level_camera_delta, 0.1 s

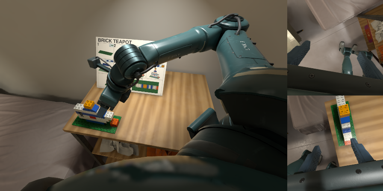R -132 332 274, -49 87 11, 21 0 98, 70. L -548 246 20, 0 100 0, 78 0 63, 110. Base. Head -39 46. Camera 543, 0 72 69, 100 0 0

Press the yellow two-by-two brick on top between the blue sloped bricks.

done
